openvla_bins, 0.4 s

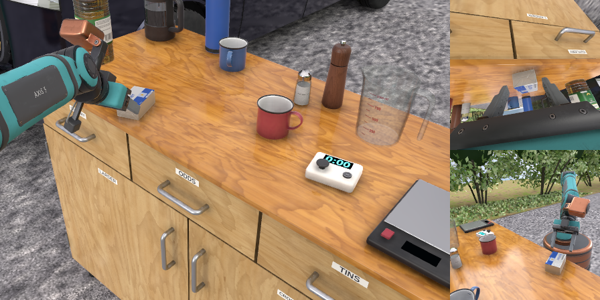R -238 -101 1084, 20 17 96, -95 -22 24, 68. Camera 607, 4 -81 -58

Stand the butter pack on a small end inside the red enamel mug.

132 132 149 127 129 127 151
